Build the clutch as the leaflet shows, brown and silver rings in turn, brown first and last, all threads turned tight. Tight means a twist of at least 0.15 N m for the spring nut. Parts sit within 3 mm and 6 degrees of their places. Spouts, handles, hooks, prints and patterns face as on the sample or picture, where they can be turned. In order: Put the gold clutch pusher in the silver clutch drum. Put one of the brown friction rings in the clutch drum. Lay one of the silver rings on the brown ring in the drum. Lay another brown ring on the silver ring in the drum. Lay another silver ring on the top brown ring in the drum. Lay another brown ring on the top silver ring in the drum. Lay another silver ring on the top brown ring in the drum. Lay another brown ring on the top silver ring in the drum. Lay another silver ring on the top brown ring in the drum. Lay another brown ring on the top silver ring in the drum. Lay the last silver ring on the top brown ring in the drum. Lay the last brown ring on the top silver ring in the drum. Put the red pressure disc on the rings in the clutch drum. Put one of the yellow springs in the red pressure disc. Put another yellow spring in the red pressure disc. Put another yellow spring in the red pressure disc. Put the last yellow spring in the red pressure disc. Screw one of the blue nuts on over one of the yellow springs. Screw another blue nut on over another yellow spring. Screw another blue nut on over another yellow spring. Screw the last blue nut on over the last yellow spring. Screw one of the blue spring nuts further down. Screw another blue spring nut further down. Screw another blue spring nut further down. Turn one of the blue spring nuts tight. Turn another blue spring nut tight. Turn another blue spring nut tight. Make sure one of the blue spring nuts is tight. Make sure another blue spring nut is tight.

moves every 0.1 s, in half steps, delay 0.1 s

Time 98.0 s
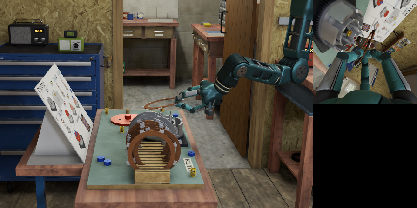C516 R524609639411532532469405510000t500490653i504503649m495503651e626583656

R500502502498496502500
R500504502498490502500
R499506504496484499500
R499512506494478499500
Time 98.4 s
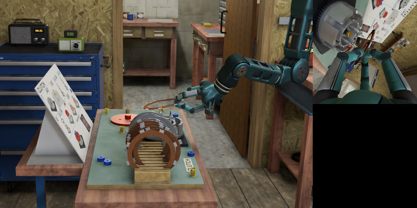C516 R523609639410532528470405511000t500490653i504503649m495503651e627583657

R497520505494478501500
R499528504496480501500
R500534500496488499500
R502536500498494500500
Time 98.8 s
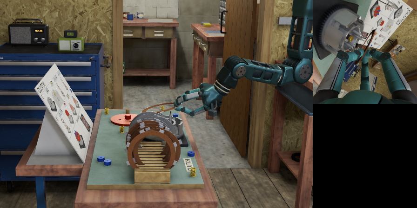C516 R523613640407533514468406510000t500490653i504503649m495503651e631583660

R500534500
R500528500
R498520500
R500514500
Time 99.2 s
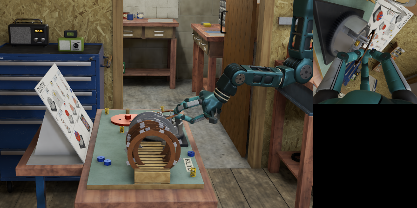C516 R523620640406533511468406510000t500490653i504503649m495503651e632583660

R500508500
R500506500
hold
Rt500525484i476486480m527485477
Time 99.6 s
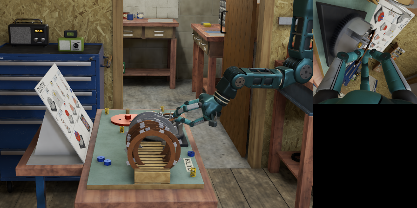C516 R523622640406533511467406510000t500490653i504503649m495503651e632583660

R498494500t500509496i491495495m510494494
R498490502500500498500t500499500i500500501m499500500
R500490500500502492500t500499500i501500500
R502494498497506485500t500501499i499499499m502499499
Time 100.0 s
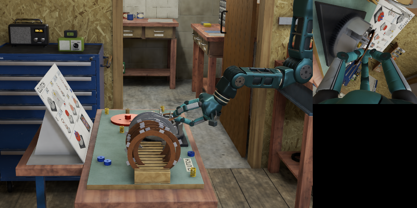C516 R523621640407534511467406510000t500488653i505503650m494504652e632583660

R508496493496508479500t500502499i499500499m502499499
R512496492497508475500t500500499i501500499m500500499
R516498491498508473500t500494498i507504500m493504499
R518502494498510473500t500499499i503502501m498501500
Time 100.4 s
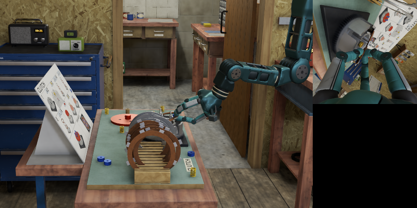C516 R524621639413547514455412513003t500487654i507504650m492505652e628583658

R511506494498510473500t500494499i508504502m493504500
R504510499498510473500t500497500i506503502
R498514502497508475500t500492500i510506501m491505500
R494520501497508477500t500499500i504503501m496502501
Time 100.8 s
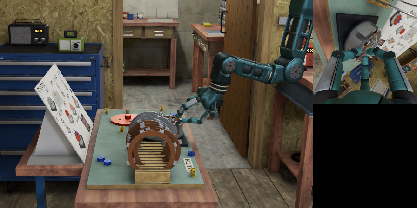C516 R527622638424563519440422519016t500481652i513508651m486508652e620582655

R494522501498506481500t500494501i507504501m493504501
R494522501499504487500t500494500i506504500m493504500
R496520501499502494500t500493500
R498518502i504502500m496502500
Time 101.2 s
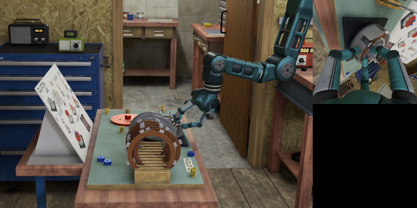C516 R526627638434572521431431522032t500475653i521512652m479512652e613580653

R500514500
R500508500
hold
R500500500
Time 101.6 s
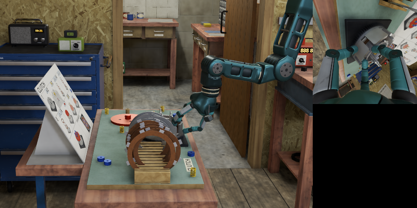C516 R526630638435573521431432523040t500471652i524514652m476514652e613580653

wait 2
R502494498502500502500
R505484497505498507500
R512468492512492513500
R517456485521482515500t500503500i498499500m502499500
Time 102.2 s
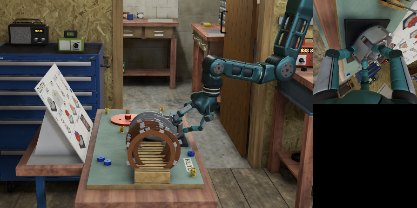C516 R526628638433571522432430522040t500471652i524514652m476514652e614580653

R520450474534468515500t500508500i493496500m507496500
R520454465545458511500t500507500i495497500m505497500
R512462462552450507500t500508497i489494495m511494495
R504472462557446502500t500501500i499499500m502499500
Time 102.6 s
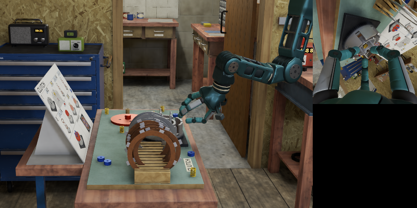C516 R530619633422560521438422491029t500477652i520512653m480512653e620581652

R500478461560442498500t500504501i497498501m503498501
R496482460560442496500t500501502
R494484460560442496500t500503501i498499501m502499501
R492486461562444497500t500512495i485491492m516491492
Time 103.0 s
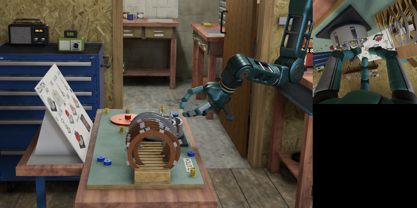C516 R530613625416553511452437438021t500481653i516509653m484509653e620581649

R486488460562446497500t500501500i499499500m501499500
R480492461560446496500
R471500465554452495500
R465508470546460497500
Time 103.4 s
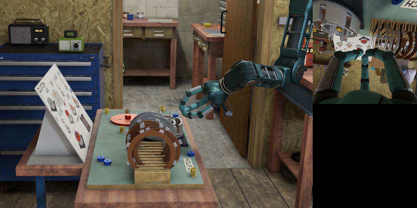C516 R527611616415553500483474405010t500485652i511507651m489506651e619581646

R468512477533472499500
R476512487519484498500
R487506495508492500500
hold
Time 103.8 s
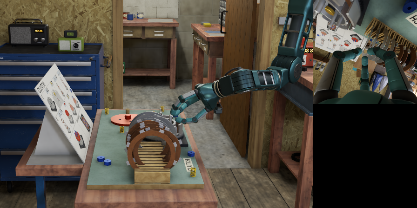C516 R521613611417556496504499400017t500483653i514508653m486508653e616579643

R500500500
hold
hold
R498502500
R496504501
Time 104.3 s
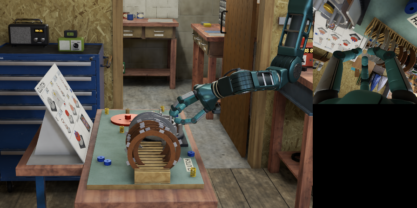C516 R520613611417555495506500400017t500483653i514508653m486508653e616579643

R489508502
R485510501
R482512500
R480516500
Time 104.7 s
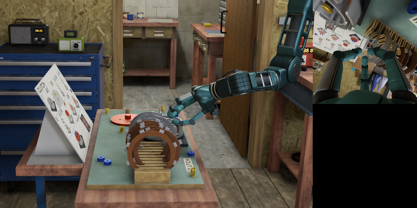C516 R518615611417555495505500400017t500483653i514508653m486508653e615579642

R480514500
R482512500t500503500i497498500m503498500
R487508501t500506500i495497500m505497500
R492506500
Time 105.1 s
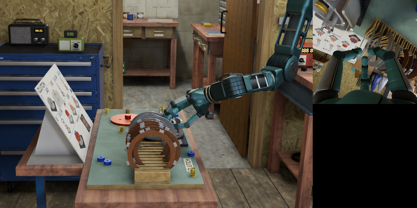C516 R514618611417555495506500400016t500483653i514508653m486508653e612578640

Rt500506500i495497500m505497500
R498500500t500506500i495497500m505497500
Rt500501500i495497500m505497500
Rt500503498i497498498m503498498
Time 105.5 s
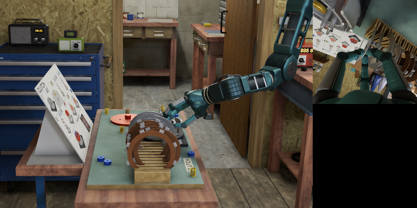C516 R513618611417555495506500400005t500489653i509505653m491505653e611577640

Rt500515491i483490488m517490488
Rt500527483i471483475m528484475
Rt500533476i465479465m535480465
Ri466480466
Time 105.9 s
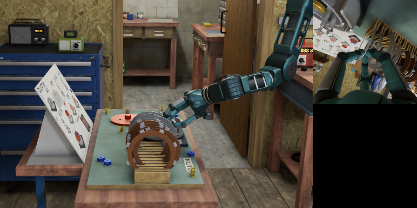C516 R513618611417555495506500400000t500491652i506504652m494503652e611577640

Ri469482470m530482471
R502494500i470482470
R502484500i470482469m529482471
R500468502i470481469m529482471
